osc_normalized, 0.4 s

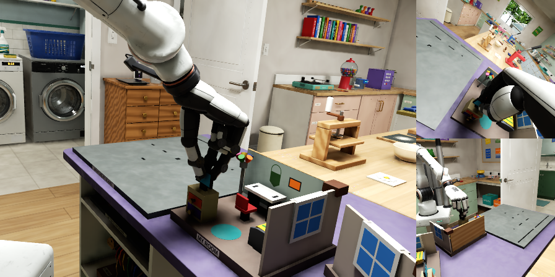R 437 311 127, 4 3 -100, 78 62 5, 1, tips 22 54 176, 33 77 178, 8 76 178, -14 60 80, -31 59 72. Base. Camera 425 -374 378, 2 97 -26, 100 1 10

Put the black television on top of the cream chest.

[-0.001, -0.001, -0.039, 0.000, 0.000, 0.000, 1.00, 0.000, 0.000, 0.000, 0.000, 0.000, 0.000, 0.000, 0.000, 0.000, 0.000, 0.000, 0.000, 0.000, 0.000, 0.000, 0.000, 0.000, 0.000]
